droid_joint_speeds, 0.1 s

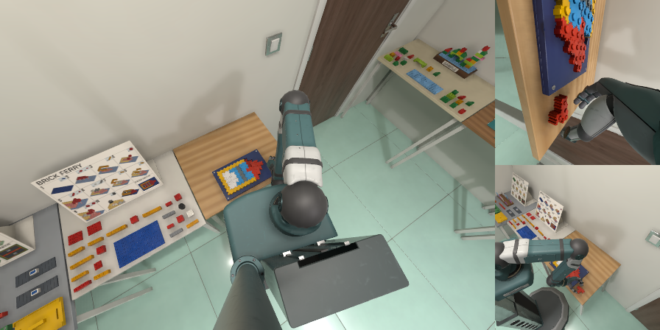R joints 20 88 127 -89 -65, 374 -137 49, 29 -68 -67, 89 46 -8, 53, tips 15 12 125, 21 80 126, 4 81 125. Torso joints 825. Base. Camera -2 157 994, 40 -11 -91, -27 -96 0

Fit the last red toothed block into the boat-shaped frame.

[0.11, -0.53, 0.19, 0.93, 0.90, 0.30, -0.002, -0.110, 0.000, 0.000, 0.118, 0.000, 0.000, 0.117, -0.006, 0.002, 0.000, 0.000, 0.00]
